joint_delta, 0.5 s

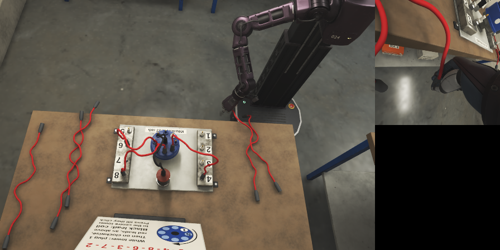R joints -7 65 -29 96 29 -59 74, 319 -433 798, -28 5 -96, 71 -66 -24, 9, tips 8 29 105, 18 47 106, 2 53 108, -8 33 56, -18 33 50. Torso joints 770. Base. Camera 1061 -721 2069, -44 5 -90, -5 100 8

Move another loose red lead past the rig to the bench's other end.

R367862502671553740780491t502520493i499490497m501488495r500500500l500500500 B500500500
